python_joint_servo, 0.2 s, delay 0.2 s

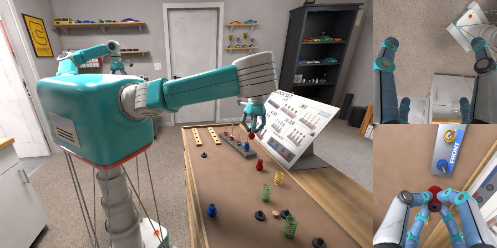R joints 62 103 -67 103 -76 80 -93, 371 -532 1018, -1 0 -100, 32 -95 0, 14, tips 0 -13 122, 13 0 122, 0 14 122, -14 0 122. L joints 96 85 -64 114 -63 104 -36, 368 328 1179, -1 0 -100, 0 -100 0, 126, tips 0 73 123, 73 0 123, 0 -73 123, -73 0 123. Torso joints 470. Base. Camera -344 -677 1327, 77 52 -37, 55 -83 -4
right.servo_j([1.075, 1.803, -1.164, 1.805, -1.334, 1.402, -1.629])
right.gripper.move(0.014)
right.move_thumb(0.000, -0.013, 0.122)
right.move_index(0.013, 0.000, 0.122)
right.move_middle(0.000, 0.014, 0.122)
right.move_ring(-0.014, 0.000, 0.122)
left.servo_j([1.670, 1.492, -1.116, 1.982, -1.101, 1.809, -0.634])
left.gripper.move(0.126)
left.move_thumb(0.000, 0.073, 0.123)
left.move_index(0.073, 0.000, 0.123)
left.move_middle(0.000, -0.073, 0.123)
left.move_ring(-0.073, 0.000, 0.123)
torso.move(0.470)
base.move(0.000, 0.000, 0.000)

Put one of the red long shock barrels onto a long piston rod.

right.servo_j([1.238, 1.530, -1.163, 1.715, -1.401, 1.533, -1.855])
right.gripper.move(0.000)
right.move_thumb(0.000, -0.003, 0.117)
right.move_index(-0.002, 0.000, 0.114)
right.move_middle(0.000, -0.001, 0.114)
right.move_ring(0.000, 0.000, 0.114)
left.servo_j([1.667, 1.492, -1.117, 1.985, -1.102, 1.806, -0.633])
torso.move(0.471)
